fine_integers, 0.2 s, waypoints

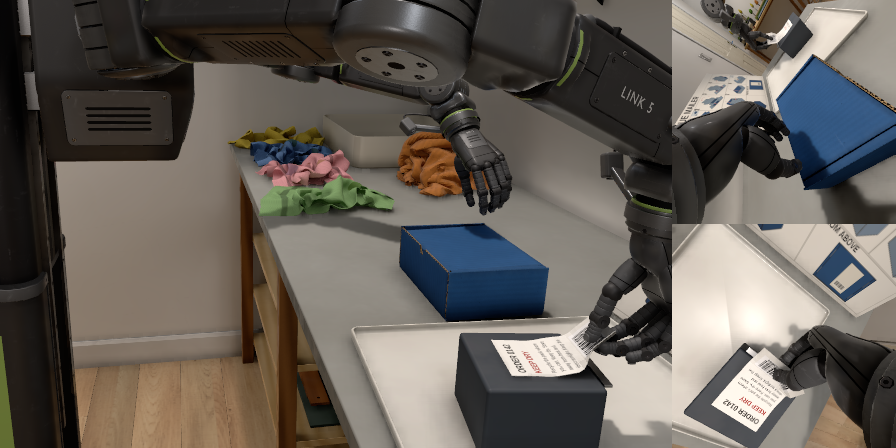R 505 -378 104, -64 12 -76, 74 -14 -65, 0, tips 12 34 104, 16 42 104, 2 42 105, -10 38 103, -23 55 92. L 574 70 117, 21 -2 -98, -8 100 -4, 36, tips 13 -15 104, 18 -64 106, 3 -64 105, -11 -64 102, -23 -66 92. Base. Camera 120 -913 390, 21 94 -28, 98 -21 3
50525,-37813,10388,-19426,-16181,6018,0,1230,3427,10377,1628,4247,10415,202,4221,10516,-1031,3819,10266,-2312,5469,9180,57379,6996,11706,-1299,29307,-439,3588,1279,-1535,10424,1775,-6373,10552,337,-6394,10513,-1078,-6398,10197,-2298,-6600,9165,0,0,0

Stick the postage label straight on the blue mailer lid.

49122,-37569,13251,-19695,-16438,5663,0,1550,5217,9581,1638,3425,10056,364,3472,10146,-1029,3803,10262,-2307,5486,9181,57355,7018,11705,-1300,29301,-435,3615,1233,-1501,10437,1772,-6389,10553,334,-6428,10517,-1080,-6381,10194,-2290,-6650,9176,-7,3,-1
